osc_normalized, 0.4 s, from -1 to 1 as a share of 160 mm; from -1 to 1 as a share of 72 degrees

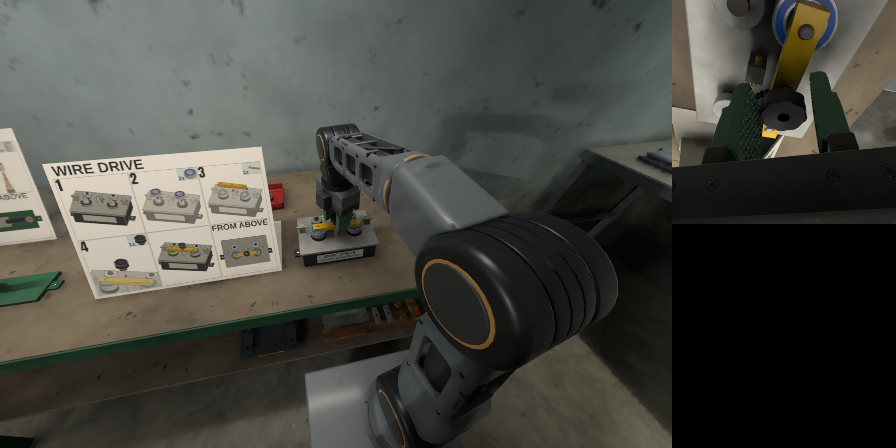R 423 66 112, 0 1 -100, -90 -44 -1, 39. Base. Camera 21 150 483, 71 -14 -69, -20 -98 0

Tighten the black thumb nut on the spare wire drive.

[-0.001, -0.003, -0.002, 0.000, -0.001, 0.022, 1.00, 0.000, 0.000, 0.000]
